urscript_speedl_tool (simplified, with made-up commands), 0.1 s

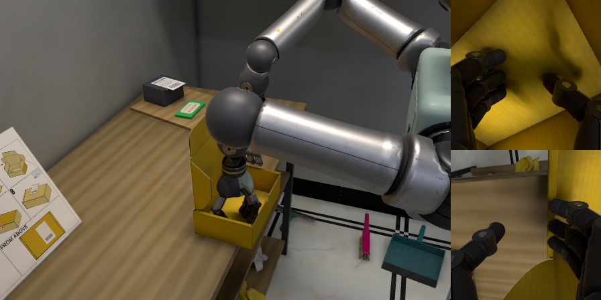R 75 688 1069, 5 99 13, -38 14 -91, 46, tips 0 -32 145, 23 32 147, 0 32 147, -23 32 147. L 13 779 899, 2 100 1, -91 2 -42, 39, tips 0 27 144, 23 -29 146, 0 -29 146, -23 -29 146. Base. Camera 799, -1 54 84, 100 2 0

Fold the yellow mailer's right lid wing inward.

right: speedl(in_tool([0.000, 0.000, 0.000, 0.00, 0.00, 0.00]), a=5)
right: rq_move(165)
right: set_thumb([0.000, 0.000, 0.000])
right: set_index([0.000, 0.000, 0.000])
right: set_middle([0.000, 0.000, 0.000])
right: set_ring([0.000, 0.000, 0.000])
left: speedl(in_tool([0.000, 0.000, 0.000, 0.00, 0.00, 0.00]), a=5)
left: rq_move(166)
left: set_thumb([0.000, 0.000, 0.000])
left: set_index([0.000, 0.000, 0.000])
left: set_middle([0.000, 0.000, 0.000])
left: set_ring([0.000, 0.000, 0.000])
set_base([0.000, 0.000, 0.00])
